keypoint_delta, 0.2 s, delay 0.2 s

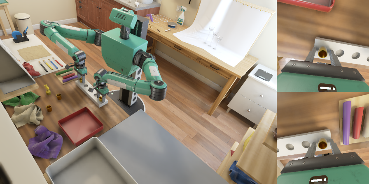R -322 882 1040, -1 100 0, -71 0 71, 48. L -142 885 858, -1 100 0, -71 0 70, 48. Base. Camera 1727, 10 67 74, 99 -14 0

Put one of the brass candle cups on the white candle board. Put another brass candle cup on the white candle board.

R500466498499501500500501501 L501469500 B500500500
